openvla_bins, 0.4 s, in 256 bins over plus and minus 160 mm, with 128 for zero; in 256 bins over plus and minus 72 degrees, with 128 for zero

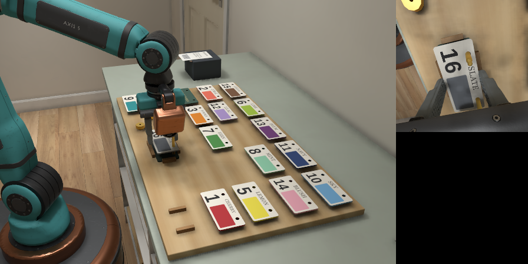R -90 13 1027, 0 87 49, 95 -15 26, 54. Camera 565, 0 -87 -49

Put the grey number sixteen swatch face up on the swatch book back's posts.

128 131 130 128 128 128 160
